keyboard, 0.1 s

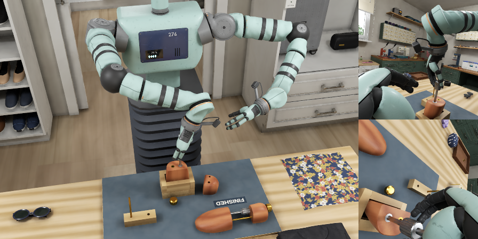R -10 953 1013, -21 89 41, -43 29 -86, 33, tips 13 16 104, 20 63 105, 5 62 105. L 173 920 1143, -87 48 5, 21 28 94, 81, tips 13 10 103, 18 -89 104, 3 -89 105. Base. Camera 1153, -1 62 78, 100 1 0

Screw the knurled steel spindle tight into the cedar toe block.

R> d1 q12 j1
